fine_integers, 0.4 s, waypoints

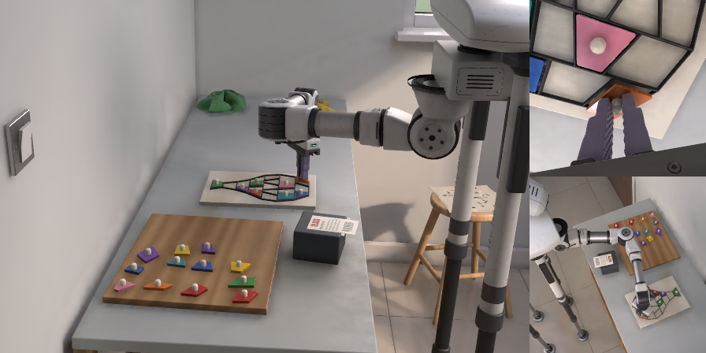R 502 -477 41, -1 0 -100, 47 -88 -1, 11. Base. Camera 579 1520 851, 2 -92 -38, -100 -2 2
50151,-47743,4072,-30431,-7615,91,1116,0,0,0

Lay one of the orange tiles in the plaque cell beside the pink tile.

50151,-47743,3272,-30434,-7605,81,2616,-62,16,3
